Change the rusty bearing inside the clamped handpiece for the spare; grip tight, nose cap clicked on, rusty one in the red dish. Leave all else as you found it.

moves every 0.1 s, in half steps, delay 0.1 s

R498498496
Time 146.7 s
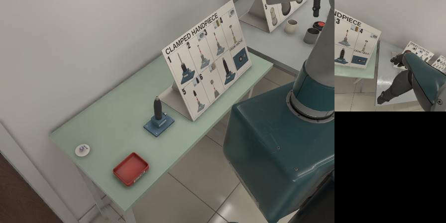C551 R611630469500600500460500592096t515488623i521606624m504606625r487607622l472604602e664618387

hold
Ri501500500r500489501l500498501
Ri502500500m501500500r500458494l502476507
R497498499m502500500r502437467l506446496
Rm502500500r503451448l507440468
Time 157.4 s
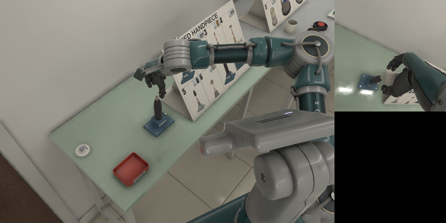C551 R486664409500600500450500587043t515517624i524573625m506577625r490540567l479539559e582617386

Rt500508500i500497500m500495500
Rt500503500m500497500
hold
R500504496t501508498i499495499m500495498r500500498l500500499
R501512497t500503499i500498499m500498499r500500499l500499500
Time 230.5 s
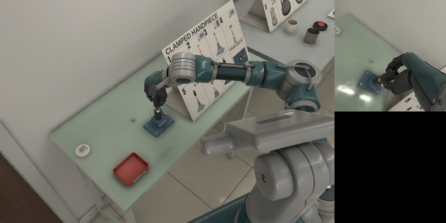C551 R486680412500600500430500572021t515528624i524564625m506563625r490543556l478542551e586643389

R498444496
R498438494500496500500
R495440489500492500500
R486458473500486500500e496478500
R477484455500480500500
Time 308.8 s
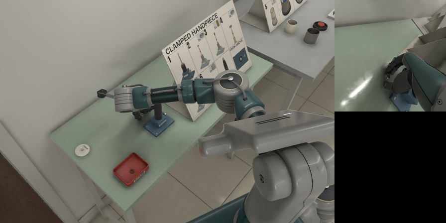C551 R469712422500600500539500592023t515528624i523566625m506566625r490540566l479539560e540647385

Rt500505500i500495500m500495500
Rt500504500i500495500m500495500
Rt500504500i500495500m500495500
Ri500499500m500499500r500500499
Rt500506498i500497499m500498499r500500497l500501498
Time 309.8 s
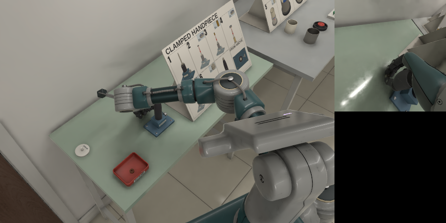C551 R469711422500600500539500592006t515537624i524557625m506558625r490540562l479539556e540647385

R501468497r500501497l500500498
R499462498e503478501
R499470498t501505499m500498500l500501498e499480498
Rt501504499i500497499m500499500r500502499l500501499
Rr500501500
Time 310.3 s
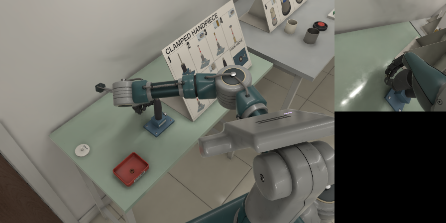C551 R469704422500600500539500592006t515536624i523557626m506557625r490541559l478540553e541643386

Rm500498499l501500501
Rr500500501
R499492498
R499480498
R499460498t500505498
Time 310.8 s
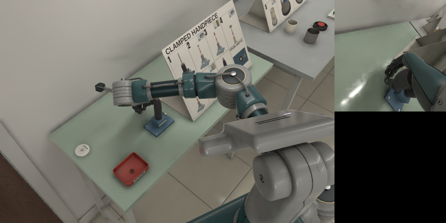C551 R469704422500600500539500592006t516536624i524557625m506557625r490542559l479540554e541643386

R499440498
R499424498
R499418498i499497499r500500499l500500499
R508420492500496500500m500497499e513454499
R518422486500486500500t501505499
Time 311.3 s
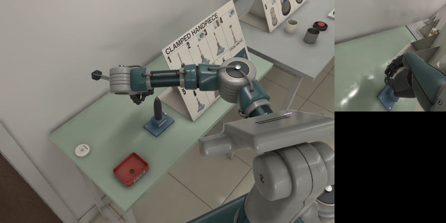C551 R469689422500600500539500592006t515536624i524557625m506557625r490542559l479540554e542636386

R535422474500474500500l500501500
R550424464499468498500
R559434460499466498500t500506498
R558450458500464500500t500507498r500501499l500500499
R548474465500466500500
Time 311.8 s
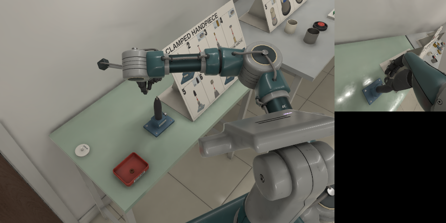C551 R479670416500600500519500598006t516536624i524557625m507557625r490542558l478541553e557625388

R531498476500472500500e555498503
R514514487497482499500
R504516494
R498510496
R498504496500500500500
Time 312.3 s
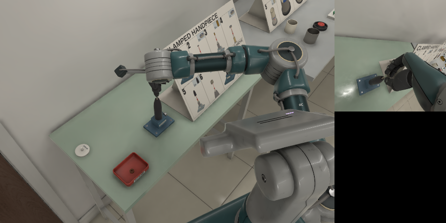C551 R486669411500600500498500600005t516537624i524557625m507557625r490543558l478541552e570624388

hold
hold
hold
R499500498
R499504498
R499506498
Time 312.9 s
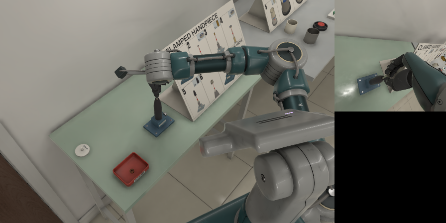C551 R486670411500600500498500600005t516537624i524557625m507557625r490543558l478541552e570625389

R499508498
R499508498
R499510498
R499510498
R498508496
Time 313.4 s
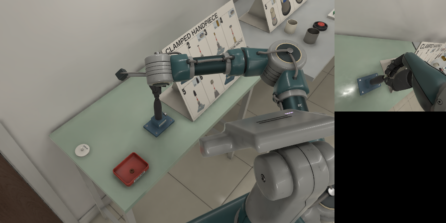C551 R486673412500600500498500600005t516537624i524557625m507557625r490543558l478541552e570626389

R498508496
R498508496
R499508498
R499506498
R499504498t501504499
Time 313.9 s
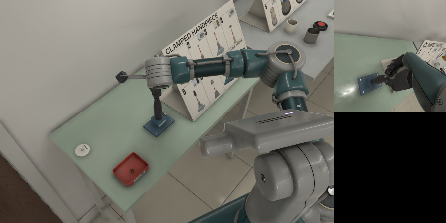C551 R486675411500600500498500600005t516537624i524557625m507557625r490543558l478541552e570627389

Rr500499501l501500501
R499500498m499498499
hold
hold
hold
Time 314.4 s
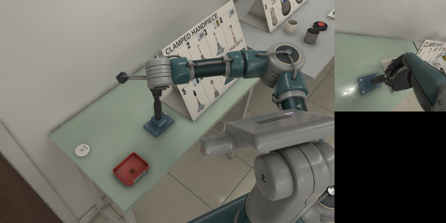C551 R486675412500600500498500600006t516536624i524557625m506556625r490542559l479541553e570628389

R500504496t500506498r500500501l500500501
R500506496t500509497i499495498m500497498r499501499l500500499
R499508498
R499510498t501510497i499494498r500501498l500501498
R499512498t501511496m500497499r500501498
R499514498t501512496
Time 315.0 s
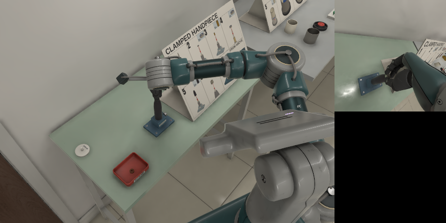C551 R486676411500600500498500600004t516537624i524556625m506555624r490543558l478541552e570628389

R499516498i498494498
R499518498
hold
hold
hold
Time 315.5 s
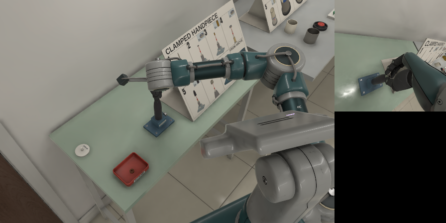C551 R486677411499600501498499600003t515537624i523556625m505555623r490543556l478542551e570629389

R501512497t501510497i499495498m501500500
R501508497t501509498i499496499m501500501
R499504498t501506498i500497499m501502501
R498500496
R498496496i499496499r500499500
R499494498
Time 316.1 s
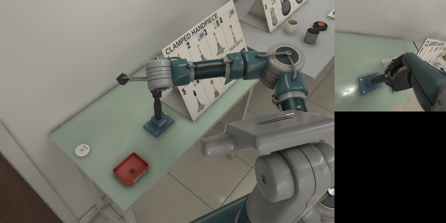C551 R486676411500600500498500600005t516536624i524556625m506556624r490543556l478542551e570629389

R499494498
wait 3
Rt500503499i500498499
Rt499500500i500499500
Rt500499500i500501500m500501500
Rt500499500i500502500m500502500
Rt500498500i500503500m500503500
Rt500498500i500503500m500503500
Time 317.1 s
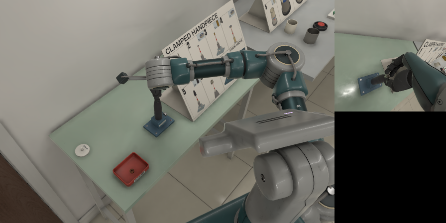C551 R486676412500600500498500600009t515534624i524558626m507558624r490542557l478542551e570628389

R498500496t500492500i500509500m500509501r500499502l500498502
Rt500487500i500514500m500514501r500497504l500499503
Rr500499506l501498506
Rt500493500
Rr500499503l500500503
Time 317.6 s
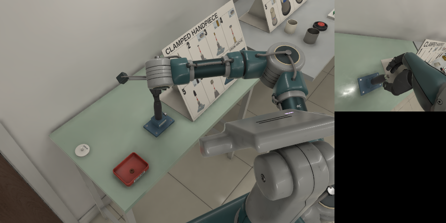C551 R486676412500600500498500600035t515522624i524572626m507572625r490540561l478540555e570628389

Rr500500502l500500502
Rr500500502
Rr500500502
R498490496l500500501
R498476496r500500501e501486497
R505452491e508472494
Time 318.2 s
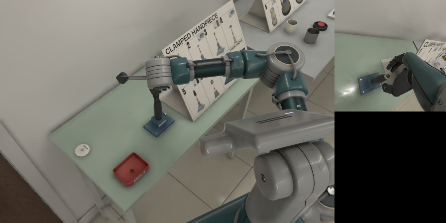C551 R486675411500600500498500600039t515519624i524574626m507574625r490540566l478539559e570628389

R516428482e516462491
R535418466
R555424446
R567442437
R565458438e557474485
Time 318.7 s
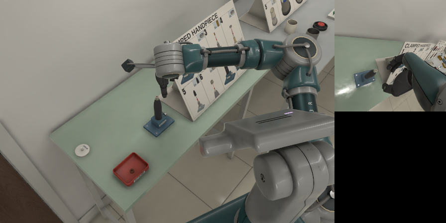C551 R495658404499600500498500600040t515519624i524574626m507574625r490540566l478539560e576620387

R551474450e547470482
R533484464e534470483
R517494480499500498500e519482490
hold
hold
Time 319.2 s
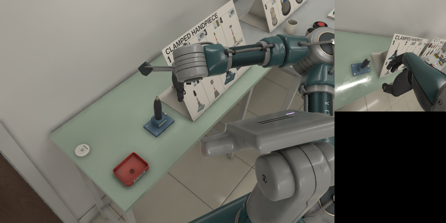C551 R504653395500600500498500600040t515519624i524574626m507574625r490540566l478539560e586613383

hold
hold
hold
hold
hold
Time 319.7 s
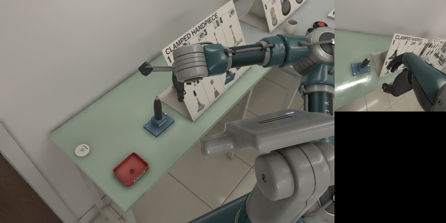C551 R504653395500600500498500600040t515519624i524574626m507574625r490540566l478539560e586613383

hold
hold
hold
hold
hold
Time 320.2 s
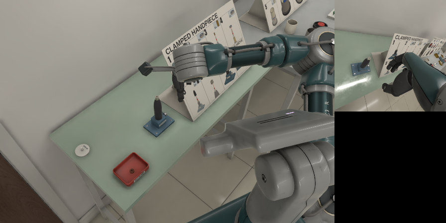C551 R504653395500600500498500600040t515519624i524574626m507574625r490540566l478539560e586613383

done
